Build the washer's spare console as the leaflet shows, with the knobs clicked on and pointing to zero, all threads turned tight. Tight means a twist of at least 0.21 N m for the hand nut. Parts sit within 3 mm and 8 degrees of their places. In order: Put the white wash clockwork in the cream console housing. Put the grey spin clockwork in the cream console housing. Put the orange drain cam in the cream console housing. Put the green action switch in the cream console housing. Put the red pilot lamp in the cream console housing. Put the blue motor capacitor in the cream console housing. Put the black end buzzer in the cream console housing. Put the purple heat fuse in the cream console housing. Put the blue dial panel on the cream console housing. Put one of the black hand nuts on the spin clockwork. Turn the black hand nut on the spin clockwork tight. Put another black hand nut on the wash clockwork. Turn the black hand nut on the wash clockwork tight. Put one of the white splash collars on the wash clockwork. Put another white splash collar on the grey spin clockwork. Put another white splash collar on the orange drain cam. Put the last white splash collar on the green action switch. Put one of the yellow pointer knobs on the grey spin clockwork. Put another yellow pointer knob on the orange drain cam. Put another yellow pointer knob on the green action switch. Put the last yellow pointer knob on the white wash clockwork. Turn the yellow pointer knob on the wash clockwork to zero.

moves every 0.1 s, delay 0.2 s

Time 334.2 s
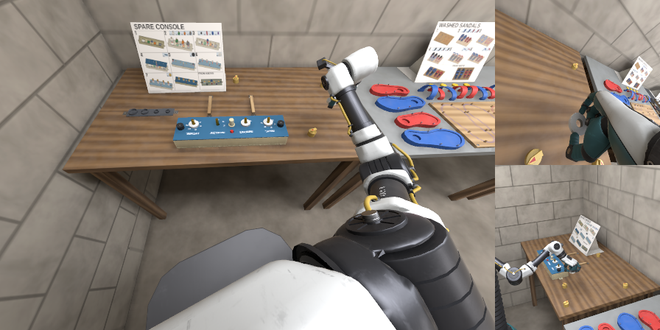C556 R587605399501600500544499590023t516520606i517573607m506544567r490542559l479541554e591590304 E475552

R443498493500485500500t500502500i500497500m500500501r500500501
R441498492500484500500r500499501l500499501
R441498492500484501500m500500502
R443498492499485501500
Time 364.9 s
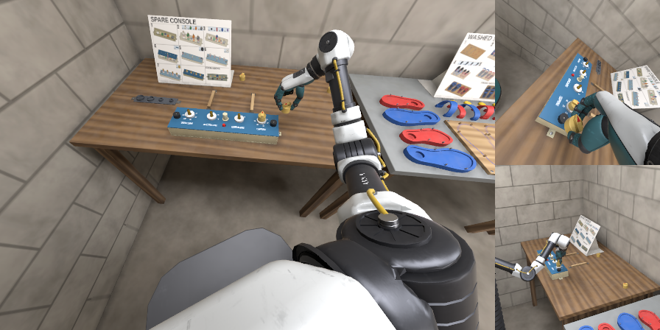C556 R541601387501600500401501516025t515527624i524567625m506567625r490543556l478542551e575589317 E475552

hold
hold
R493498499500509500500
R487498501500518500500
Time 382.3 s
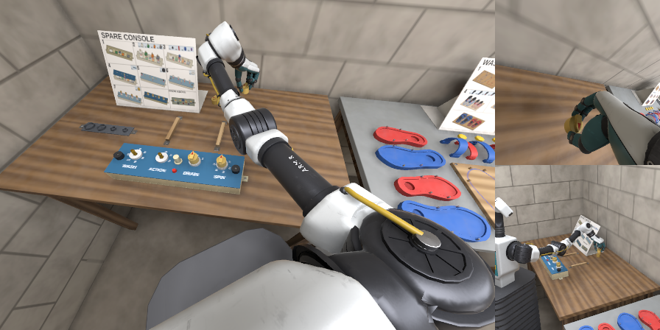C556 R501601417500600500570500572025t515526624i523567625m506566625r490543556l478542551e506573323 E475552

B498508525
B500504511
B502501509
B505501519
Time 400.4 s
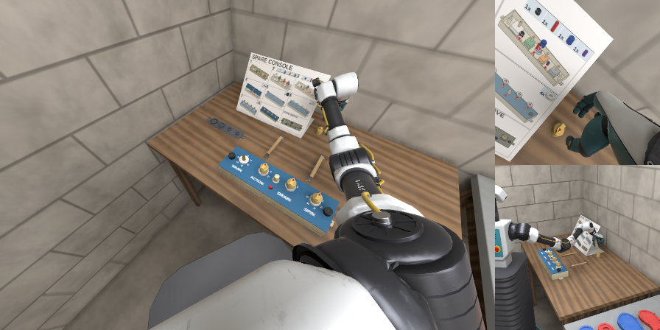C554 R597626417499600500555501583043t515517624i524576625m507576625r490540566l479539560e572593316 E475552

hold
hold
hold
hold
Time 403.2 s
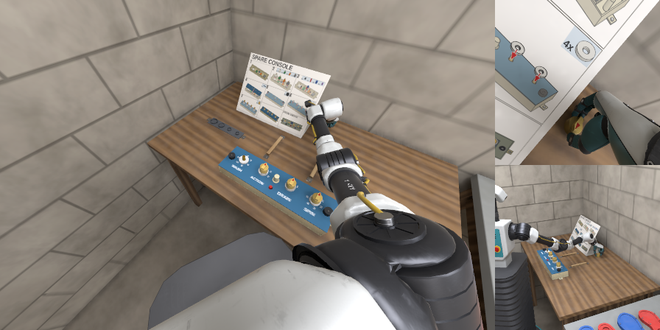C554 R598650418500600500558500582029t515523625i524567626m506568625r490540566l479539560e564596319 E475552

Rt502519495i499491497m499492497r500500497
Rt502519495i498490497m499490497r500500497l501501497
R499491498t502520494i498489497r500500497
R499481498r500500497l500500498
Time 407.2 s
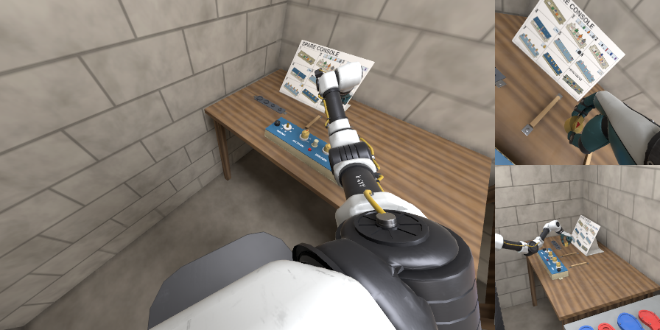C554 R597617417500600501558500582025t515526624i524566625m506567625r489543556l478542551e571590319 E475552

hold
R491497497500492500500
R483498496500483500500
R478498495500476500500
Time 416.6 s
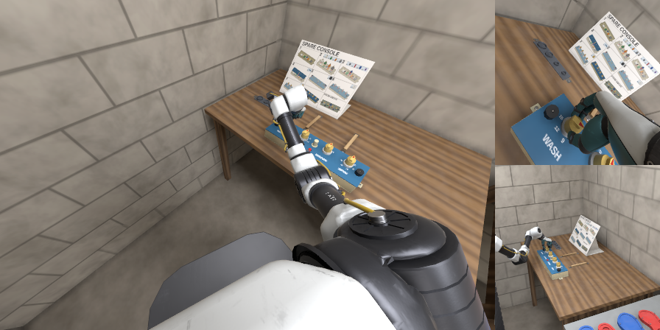C554 R552633411500600500540500592025t515526624i525566626m506567625r490542557l478541551e550609312 E475552

R500498499500484500500
R500498499499468500500
R500498499500461500500
R500499499500461501500
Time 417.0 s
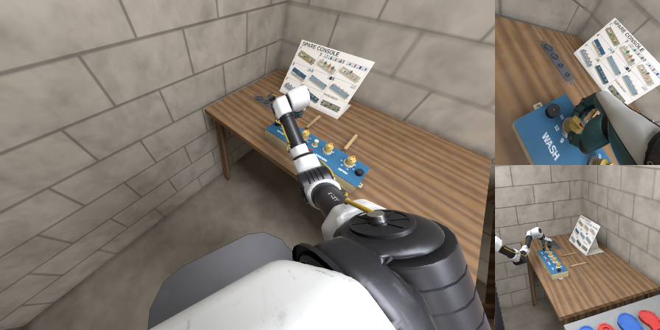C554 R552633411501600500526500597025t515526624i524566625m506566625r490542556l478541551e553609312 E475552

R500498498500460501500
R499498498500460500500
R499498499500460500500
R500499499500461501500
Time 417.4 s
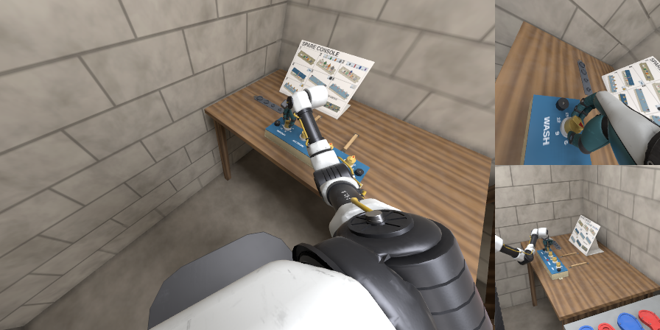C554 R552633412501600500470501595025t515526624i524566625m506566625r490542556l478541551e564605311 E475552

R500498499500460501500
R500498499500463501500
R499498499500476500500
hold
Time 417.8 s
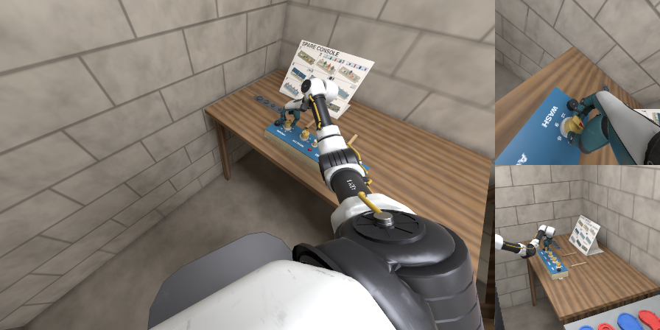C554 R552633412500600500423500564025t515526624i524566625m506566625r490542556l478541551e566596318 E475552

hold
hold
R500500497
R500502498
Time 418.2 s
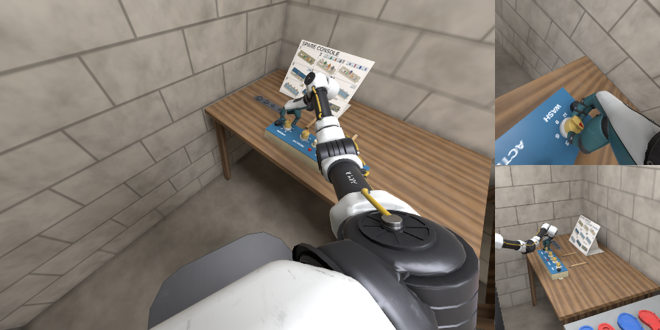C554 R552633412500600500415500552025t515526624i524566625m506566625r490542556l478541551e562590323 E475552

R499504498
R499506498500500500500
R499508498
R499510498
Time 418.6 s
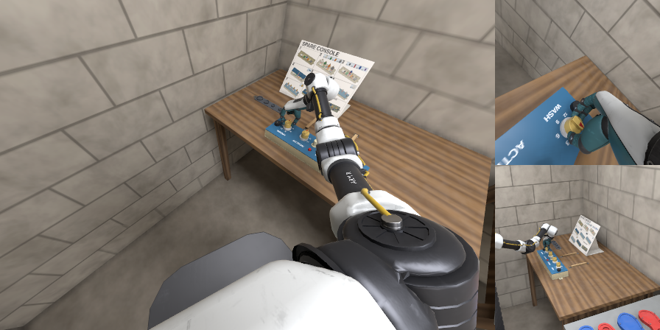C554 R552633412500600500415500552025t515526624i524565625m506566625r490542556l478541551e562590323 E475552

R499512498
R500513498499500500500
R500499499
R500499499499500500500
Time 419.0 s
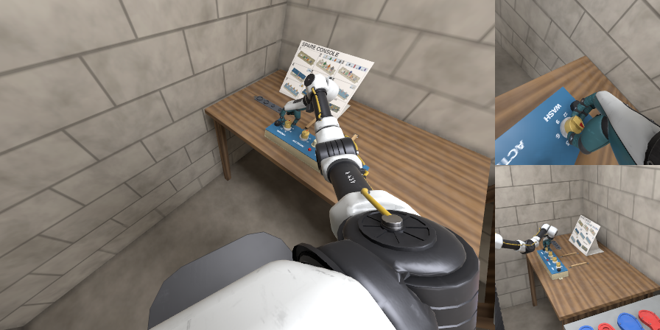C554 R552634413500600501415499552025t515526624i524565625m506566624r490542556l478541551e562590324 E475552

R499500499
R499500498
hold
hold
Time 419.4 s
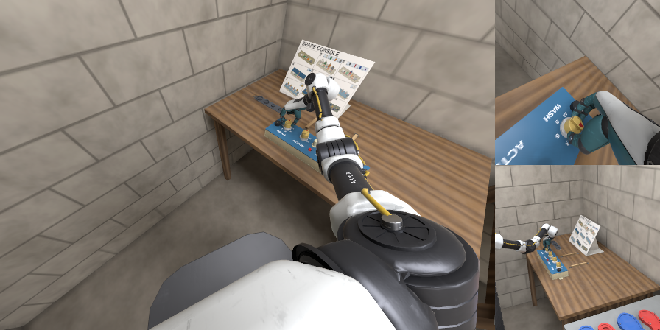C554 R552634412499600500415499552025t515525624i524565625m506566625r490542556l478541551e563590323 E475552

R499499497t501517496i499492498m500493498
R499498497t500503500i500499500m500499500
Rt500498500i500502500m500502500
R500498498t500497500i500504500m500504500
Rt500495500i500507500m500506500r500499501l500499501
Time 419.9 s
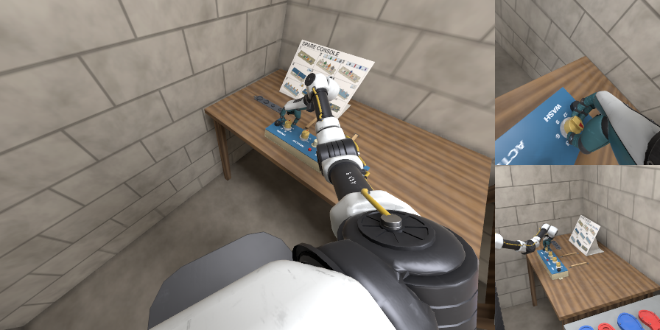C554 R552633412500600500415499552026t515524624i524566625m506566625r490542556l478541551e563590323 E475552

Ri500507500m500507500r500499504l500499504
R499497498t500498500i500504500m500504500l500499503
Rr500499507l501499506
Rr500499505
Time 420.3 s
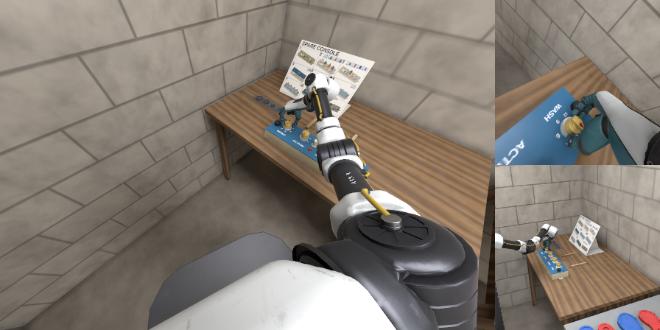C554 R552634412500600500415500552038t515520625i524573625m506573625r490541558l478541553e563590323 E475552

Rr500499505l501499504
R499496498t500494500i499506500m501506500r500500502
R499485498t500485500i499515500m501515500
R499472497
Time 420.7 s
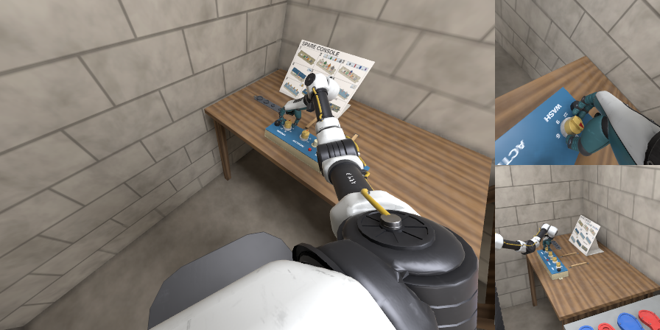C554 R552634411500600500415500552039t515519624i524574625m506574625r490540565l479539559e563591322 E475552

R499459494
R498454489
R497455479
R496458469
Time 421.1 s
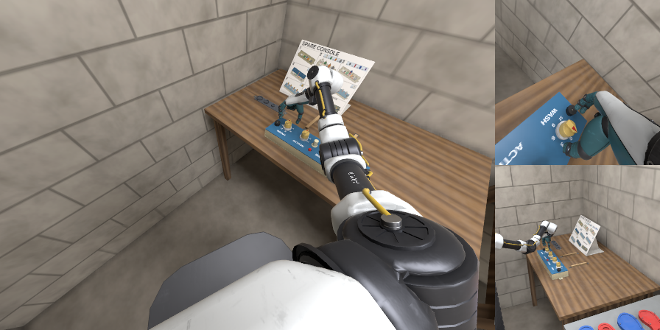C554 R551624411500600500415500552068t515506624i523588625m507588625r490540566l479539559e565589322 E475552

R495463464
R494465464499500500500
R494470467
R494476474
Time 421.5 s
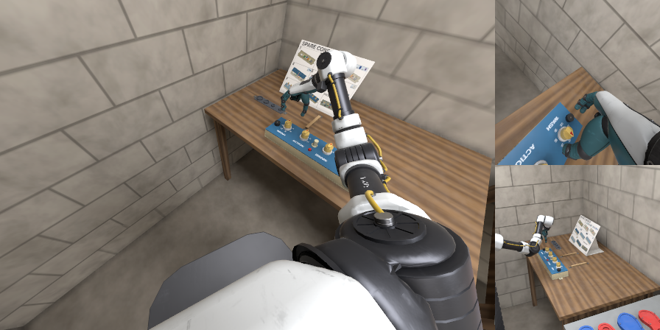C554 R550607400500600501415500552069t515504624i523589625m507589625r490540566l479539559e577590317 E475552

R496486485
R498494494
hold
hold
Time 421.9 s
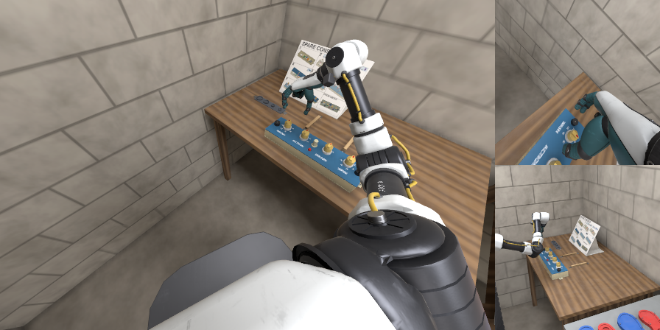C554 R548598391501600501415500552069t515504624i523589625m507589625r490540566l479539559e587586312 E475552

hold
hold
hold
hold
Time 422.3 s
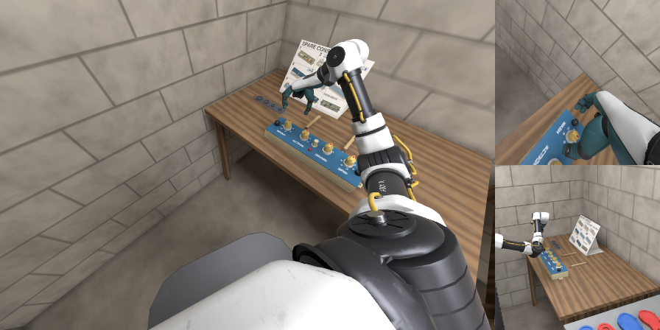C554 R548597390500600500415500552069t515504624i523589625m507589625r490540566l479539559e587586311 E475552

hold
hold
hold
hold
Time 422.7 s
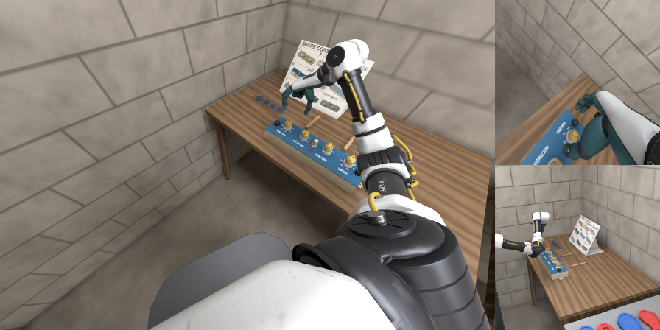C554 R548597390500600500415500552069t515504624i523589625m507589625r490540566l479539559e587586311 E475552

hold
hold
hold
hold
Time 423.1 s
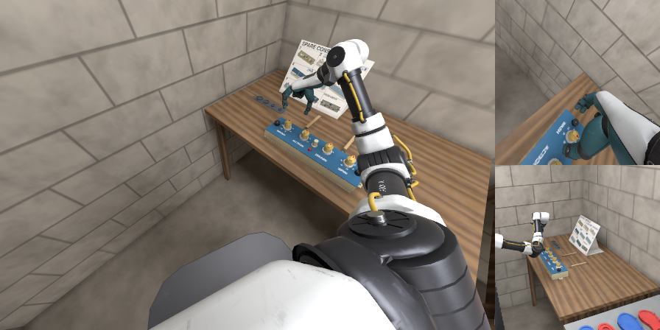C554 R548597390500600500415500552069t515504624i523589625m507589625r490540566l479539559e587586311 E475552

done
